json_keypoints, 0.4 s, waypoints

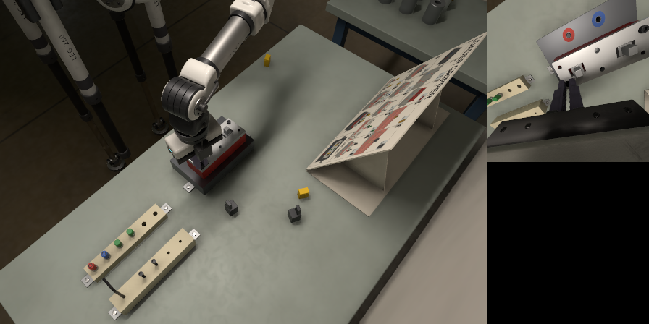R 653 -155 103, 0 0 -100, 21 98 0, 8. Base. Camera 1019 -389 823, -35 36 -87, 74 67 -2
{"arm": {"points": [652.7, -154.9, 222.5, 650.2, -168.1, 102.5, 655.9, -141.1, 102.6]}, "base": [0.0, 0.0, 0.000]}

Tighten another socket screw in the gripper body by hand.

{"arm": {"points": [652.5, -154.6, 221.4, 642.7, -158.3, 101.5, 660.9, -149.7, 101.4]}}
